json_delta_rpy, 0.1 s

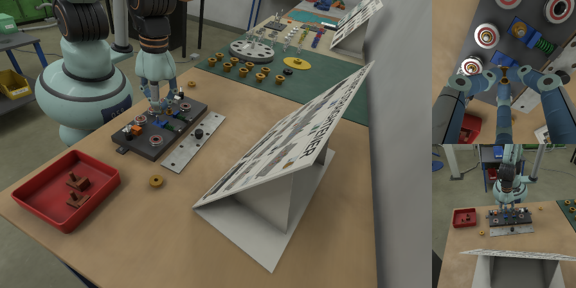R 327 -106 79, 0 0 -100, 100 1 0, 8, tips 0 -11 147, 11 6 146, -11 7 147. Base. Camera 650 -495 423, -26 68 -68, 88 45 12

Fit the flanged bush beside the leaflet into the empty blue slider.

{"arm": {"position": {"x": -1.5, "y": -0.4, "z": -2.0}, "grip": 0.00}}
